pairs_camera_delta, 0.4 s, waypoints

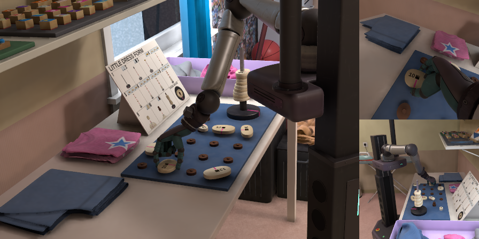R -39 143 1668, -8 100 -1, -93 -7 35, 35, tips 15 11 125, 15 79 126, 6 44 71, -10 40 63, -21 39 57. Base. Camera 783, -7 -93 -37

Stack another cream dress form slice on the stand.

position x=+0 y=-16 z=-5 grip=-15 thumb thumb_x=+0 thumb_y=+7 thumb_z=-1 index index_x=+1 index_y=-7 index_z=+0 middle middle_x=+0 middle_y=+0 middle_z=-3 ring ring_x=+0 ring_y=+0 ring_z=-4 little little_x=+0 little_y=+0 little_z=-3
